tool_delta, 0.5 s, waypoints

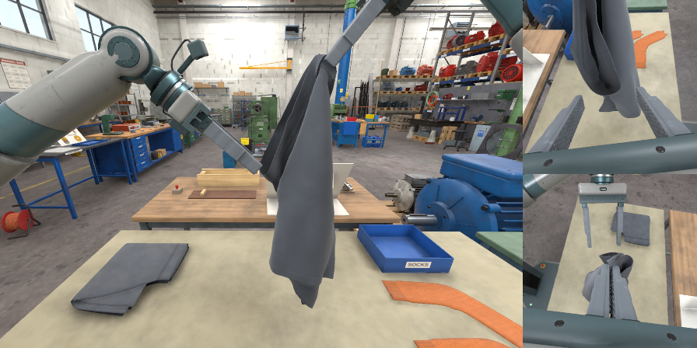R 132 -77 431, -61 79 0, 1 0 100, 3. L -25 111 412, 70 69 16, 23 0 -97, 84. Base. Head 0 19. Camera 605, 0 33 94, 100 0 0

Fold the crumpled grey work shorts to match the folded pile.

R501500500500500500497 L503506552502499499498 B500500500 E500503
